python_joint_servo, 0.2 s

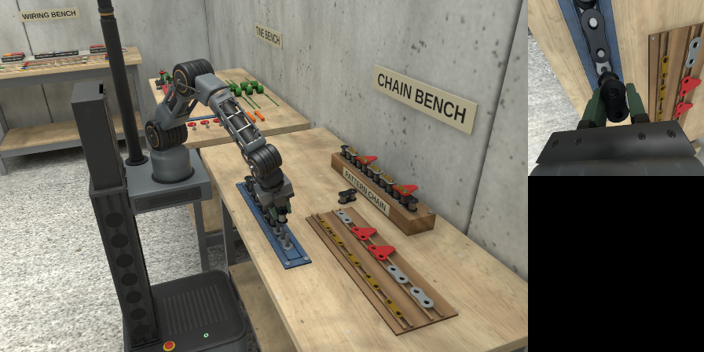R joints 66 37 90 20 55 12, 317 -442 102, 25 11 -96, 97 0 26, 32. Torso joints 539. Base. Camera -35 -1404 770, 27 84 -47, 95 -32 -4
arm.servo_j([1.147, 0.638, 1.568, 0.345, 0.959, 0.207])
arm.gripper.move(0.032)
torso.move(0.539)
base.move(0.000, 0.000, 0.000)

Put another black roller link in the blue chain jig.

arm.servo_j([1.145, 0.645, 1.574, 0.349, 0.946, 0.203])
arm.gripper.move(0.022)
